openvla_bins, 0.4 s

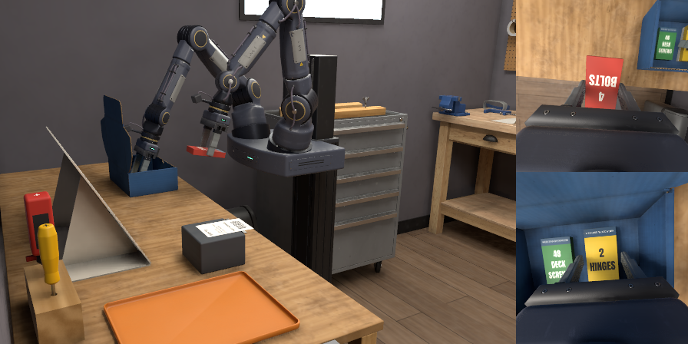R -433 6 1727, -33 94 5, -51 -23 83, 71. L -164 -70 1516, -31 95 9, -49 -23 84, 57. Base. Camera 494, 1 -96 -26

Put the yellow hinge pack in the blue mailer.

129 99 120 128 128 128 163 101 128 142 130 130 123 107 128 128 128
